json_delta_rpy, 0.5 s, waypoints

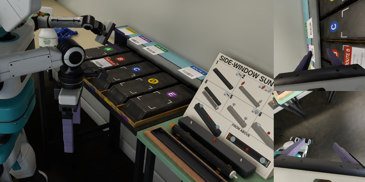R 366 -352 1151, 0 0 -100, 0 -100 0, 128. L 491 645 1038, 72 41 -57, -42 -40 -82, 66. Base. Camera 509 -1173 1780, 4 87 -50, 100 0 7

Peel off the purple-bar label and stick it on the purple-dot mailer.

{"right": {"position": {"x": 0.0, "y": -0.1, "z": -0.2}}, "left": {"position": {"x": 77.3, "y": 51.5, "z": -0.6}, "rotation": {"roll": 0.8, "pitch": -1.8, "yaw": 0.0}}}
